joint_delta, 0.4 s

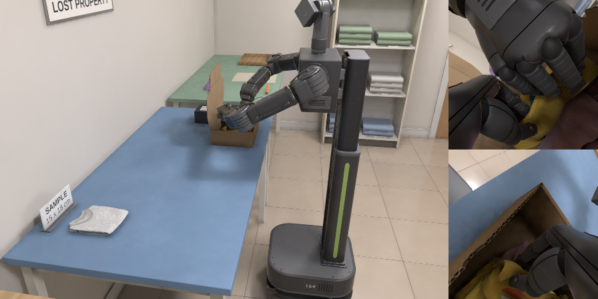R joints 67 58 -96 123 63 -53 -22, 391 -164 58, 16 -29 -94, 5 96 -29, 5, tips 12 25 105, 18 43 106, 4 44 105, -11 40 103, -23 40 92. L joints 61 11 -90 79 85 -28 -40, 472 -165 59, 17 -29 -94, 6 96 -29, 3, tips 13 -28 105, 19 -43 106, 3 -43 106, -11 -39 102, -23 -40 92. Torso joints 755. Base. Camera 154 1710 821, 16 -89 -42, -98 -17 -1

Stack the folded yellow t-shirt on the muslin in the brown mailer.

R478495496482489532493495t502515495i499493497m500497499r500498499l500501500 L491495493484494500491497t501486495i499509497m501505498r500500500l500499500 B500500500
